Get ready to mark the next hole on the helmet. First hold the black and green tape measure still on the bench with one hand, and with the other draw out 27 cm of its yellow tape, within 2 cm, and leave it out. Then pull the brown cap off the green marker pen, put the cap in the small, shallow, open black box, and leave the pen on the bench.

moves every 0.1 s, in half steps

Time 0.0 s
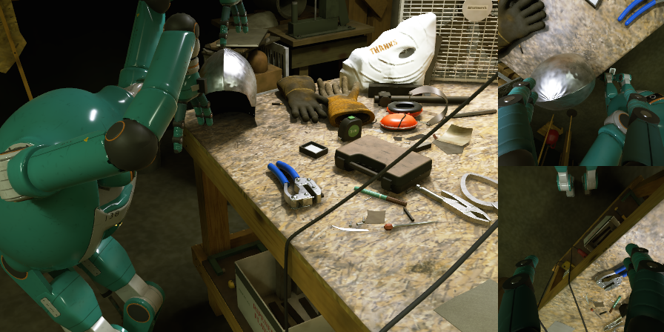C529 R463625521501600500534500594126t500425646i512574647m488574647e444601457 L486596620501600501465501406126t500575645i512426647m488426647e427574650

hold
R500492500 L497492501
R497476501499500497500e494478504 L495476502e499482504
R495458502e490460505 L495460502499500497500e497464509
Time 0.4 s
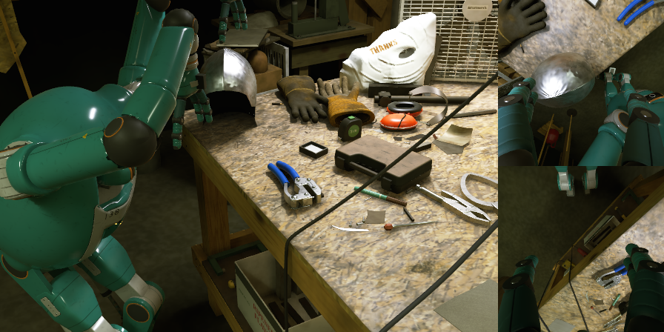C529 R463621521502600499534500594126t500425646i512574647m488574647e444599457 L485592620501600501465501406126t500575645i512426647m488426647e427573649

R497452501e486450504 L497454501e496454511
R501466498e487464502 L501466498e504460508
R505486498501500503500e494482500 L508484496501500503500e509476503
R505502498 L510500497e510492501
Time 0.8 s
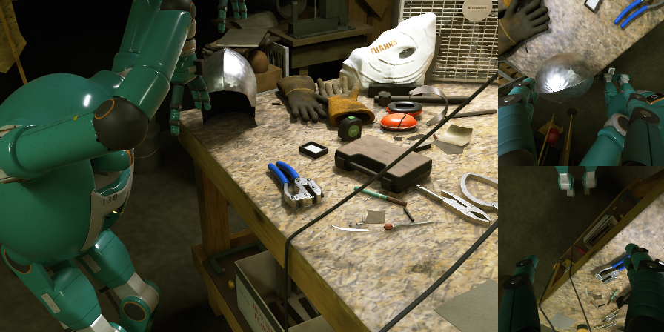C529 R463615521501600500534500594126t500425646i512574647m488574647e441591458 L486586620501600501465501406126t500575645i512426647m488426647e428564651

L504504499
R499500502500500500500
hold
R500498500
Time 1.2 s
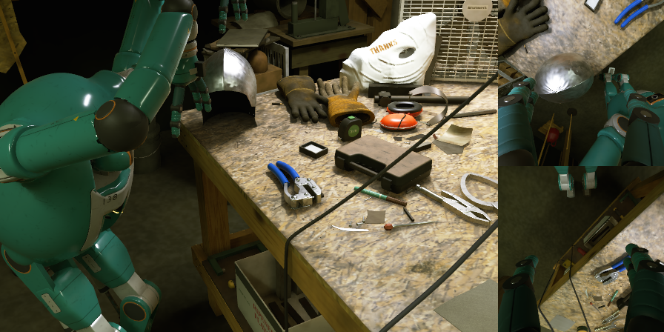C529 R463616521501600500534500594126t500425646i512574647m488574647e441592458 L486586620501600501465501406126t500575645i512426647m488426647e428564651

hold
L503502503500498500500
L506504508496496499500
L508506513492494497500
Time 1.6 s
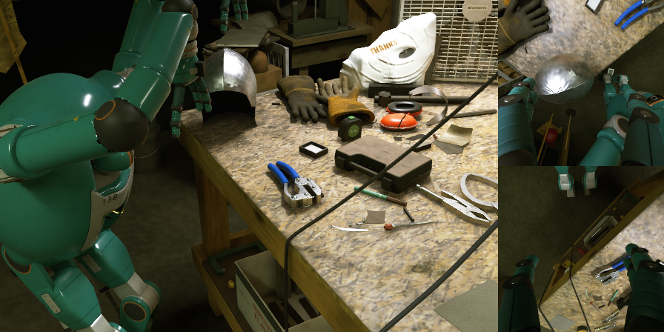C529 R463616521501600500534500594126t500425646i512574647m488574647e441592458 L486586621501600500467500406126t500575645i512426647m488426647e428565652

L512508519491490497500e497512514
L519512526489488496500e495512515
L524516529487486495500e497518520
L527522533484484497500e502524526
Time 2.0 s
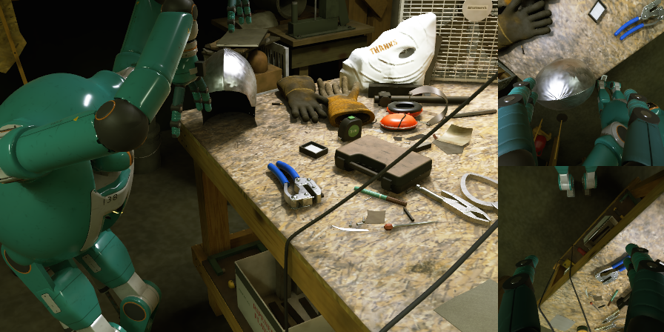C529 R463616521501600500534500594126t500425646i512574647m488574647e441592458 L491589626505599490476491403126t500575645i512426647m488426647e428568656

L532528536482480496500e503530528
L536532538480480495500e505534529
L539538535480480497500e507538528
L542544531479478499500e512538527
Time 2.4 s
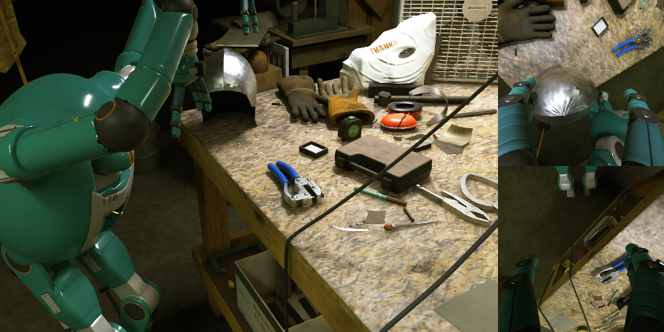C529 R463616521501600500534500594126t500425646i512574647m488574647e441592458 L499597634510597476491477403126t500575645i512426647m488426647e429576662

L547550529479478499500e516542527
L553556525479478499500e519544524
L555560517481480500500e525544519
L557562507482480502500e528542516
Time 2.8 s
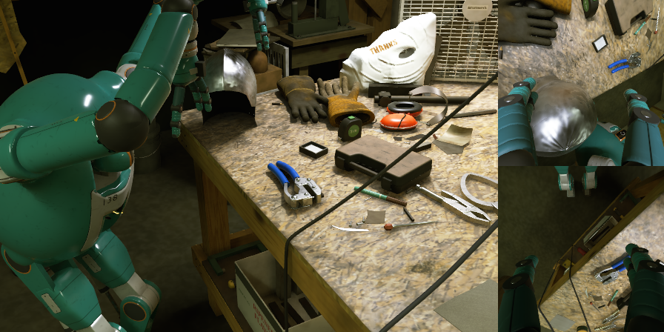C529 R463616521501600500534500594126t500425646i512574647m488574647e441592458 L510609639515592463505462408126t500575645i512426647m488426647e433585667

L559564499484482503500e532540511
L560566491484484503500e534538505
L559566482486484504500e538536500
L559562476490486503500e540532495
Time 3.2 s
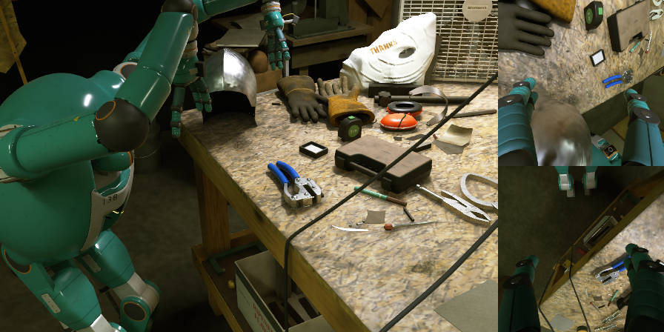C529 R463616521501600500534500594126t500425646i512574647m488574647e441592457 L523622636517587454518452414126t500575645i512426647m488426647e441594669

L557556469492488504500
L553554463495488502500
L549548462497490501500
L547542461499492502500e536510481
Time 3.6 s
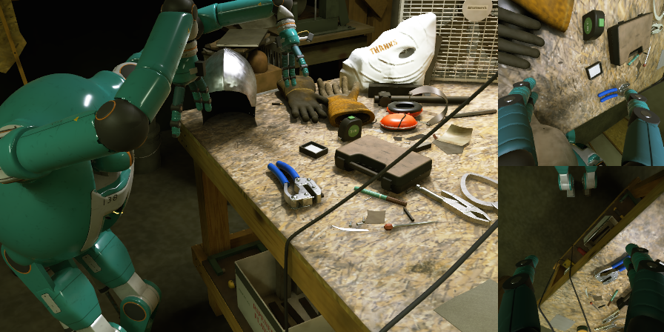C529 R463616521501600500534500594126t500425646i512574647m488574647e441592458 L534634629519586452525449418126t500575645i512426647m488426647e450598666

L545536461500492500500e533500478
R500500500 L541526461501492498500e529494478
L538526464505492498500e529496478
L534518469505494498500e524494479
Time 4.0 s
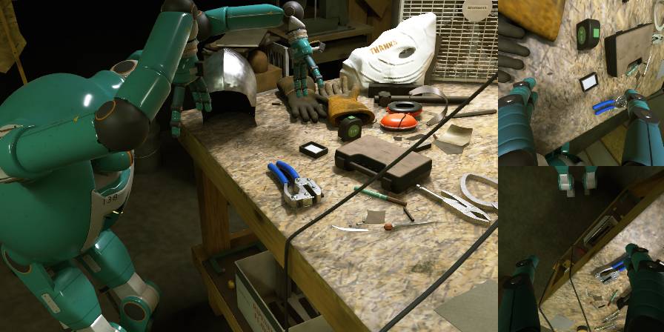C529 R463615521501600500534500594126t500425646i512574647m488574647e441592458 L543639621522586455529450418126t500575645i512426647m488426647e457598661

L529516472505496498500e522494480
L525510477505496498500e519494481
L521504482504496495500e513490486
L518504485503496497500e511490487
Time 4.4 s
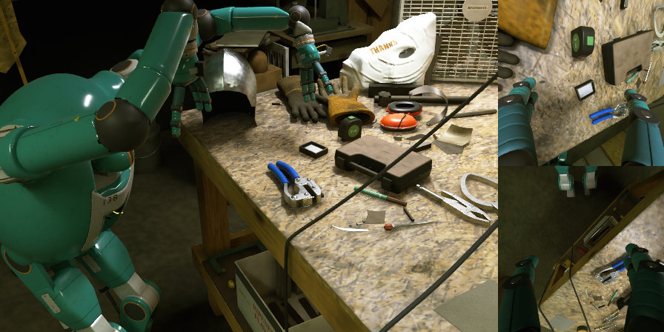C529 R463616521501600500534500594126t500425646i512574647m488574647e441592458 L549642616525587458531452418126t500575645i512426647m488426647e462597657

L512502489503498497500e508490490
L509502493503498497500
L506502496
hold
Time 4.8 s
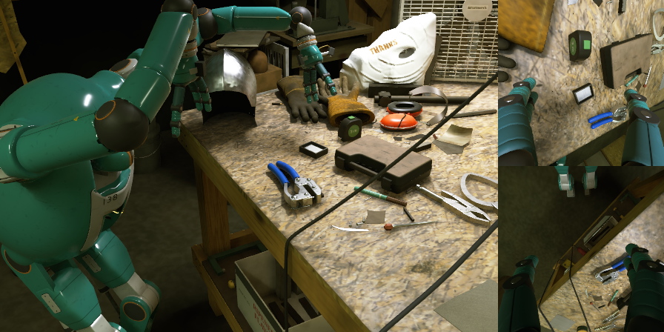C529 R463616521501600500534500594126t500425646i512574647m488574647e441592458 L551642615526588460531453418126t500575645i512426647m488426647e463595656

hold
hold
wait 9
R515502535511514499500t500507500i500493500m500493500e497482508 L505502498504498499500t500492500i500508500m500508500
R533504571522528499500t500512500i500488500m500488500e500474523 L512506496510498497500t500488500i500512500m500512500
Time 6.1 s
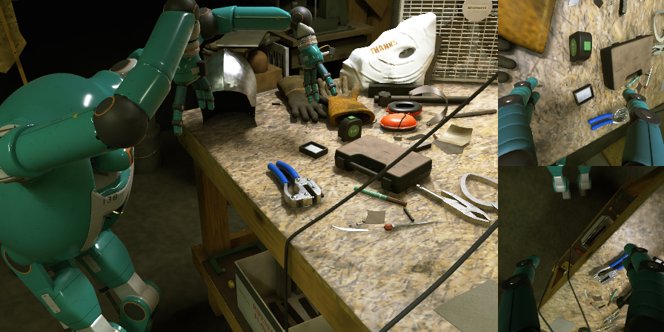C529 R465616526501600505540495591122t500429646i512569647m488569647e441590458 L551642615527588462532454417122t500570646i512431647m488431647e463595656

R543506591530536500500t500511500i500489500m500489500e512488534 L517510495512498496500t500489500i500511500m500511500
R547508601534540501500t500509499i500490499m500490499e519504538 L517512495514496496500t500492500i500511500m500511500
R549508604534542501500t500507500i500489500m500489500e521514543 L517512495515494494500t500493500i500511500m500511500
R548506606534542499500t500506500i500489500m500489500 L519508494515496493500t500494500i500511500m500511500
